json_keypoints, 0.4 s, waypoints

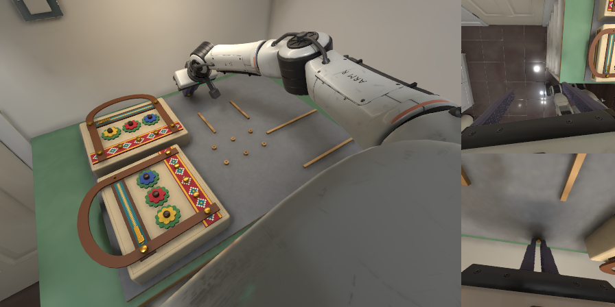R 775 -410 27, 65 -10 -75, 15 99 0, 13. L 380 300 247, 0 0 -100, 0 -100 0, 128. Base. Head -41 48. Camera 129 -52 488, 50 -44 -75, -66 -75 0
{"right": {"points": [696.6, -398.2, 117.4, 772.1, -426.5, 27.0, 777.1, -394.3, 27.0]}, "left": {"points": [380.4, 299.7, 366.8, 380.4, 225.7, 246.8, 380.4, 373.7, 246.8]}, "base": [0.0, 0.0, 0.000], "head": [-0.724, 0.842]}

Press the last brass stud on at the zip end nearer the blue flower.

{"right": {"points": [689.2, -377.4, 148.2, 764.6, -399.5, 57.0, 767.8, -379.8, 57.0]}, "left": {"points": [381.3, 299.3, 365.9, 381.2, 225.3, 245.9, 381.3, 373.3, 245.9]}, "base": [-0.1, 0.0, 0.000], "head": [-0.722, 0.841]}
